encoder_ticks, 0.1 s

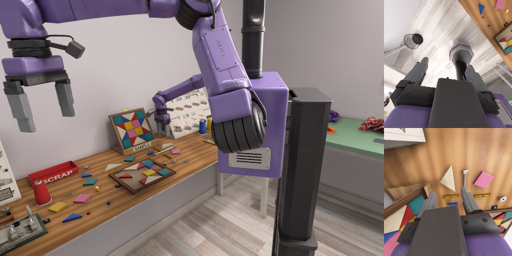R joints 103 55 47 62 91 78 -83, 565 -498 91, 0 1 -100, -87 49 0, 62. L joints 165 -17 -36 93 54 -101 -4, 449 362 451, 0 0 -100, 0 -100 0, 94. Torso joints 836. Base. Camera 35 736 577, 26 -91 -33, -97 -26 -5
3221,2671,2587,2757,3086,2940,1100,62,3920,1857,1643,3108,2661,899,2003,94,836,0,0,2048

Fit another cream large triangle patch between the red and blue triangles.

3188,2668,2594,2739,3097,2909,1097,62,3921,1856,1643,3110,2661,899,2002,94,836,0,0,2048
